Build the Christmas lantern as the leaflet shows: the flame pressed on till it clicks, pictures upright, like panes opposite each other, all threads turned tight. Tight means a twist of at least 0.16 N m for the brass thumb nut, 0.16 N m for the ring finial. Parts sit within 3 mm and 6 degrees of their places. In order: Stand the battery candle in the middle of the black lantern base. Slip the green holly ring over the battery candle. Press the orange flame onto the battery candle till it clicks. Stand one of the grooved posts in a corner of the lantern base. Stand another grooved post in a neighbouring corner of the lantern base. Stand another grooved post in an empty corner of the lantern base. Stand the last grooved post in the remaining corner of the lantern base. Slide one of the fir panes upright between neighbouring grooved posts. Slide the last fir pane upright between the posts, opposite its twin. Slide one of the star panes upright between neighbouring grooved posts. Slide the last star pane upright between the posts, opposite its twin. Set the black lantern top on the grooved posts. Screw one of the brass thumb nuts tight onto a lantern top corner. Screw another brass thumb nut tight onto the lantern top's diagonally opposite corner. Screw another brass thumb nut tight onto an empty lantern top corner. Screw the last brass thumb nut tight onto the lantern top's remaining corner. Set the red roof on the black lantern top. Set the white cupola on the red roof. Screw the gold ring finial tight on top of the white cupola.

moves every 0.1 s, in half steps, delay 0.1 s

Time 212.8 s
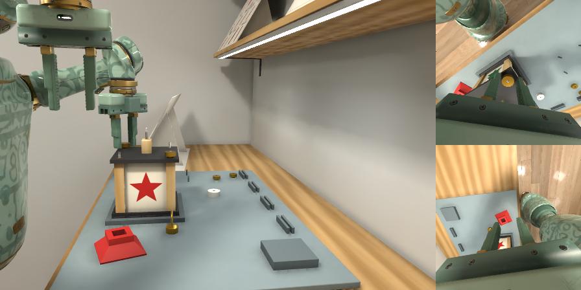C510 R448509371500600499403500474035e418485313 L442540461500600500553500585033e425488531

L498498500500388500500
L500498500500390500500e508526497
L498500500500390500500
L498502500500388500500
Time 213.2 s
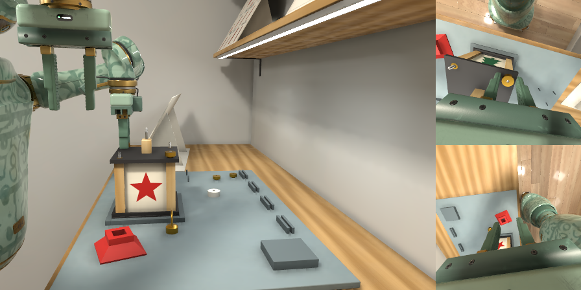C510 R448509371500600499403500474035e418485313 L442540461500600500473500596033e426492531

L498500500500390500500
L500498498498390500500
L500500498498390500500
L500500500500390500500
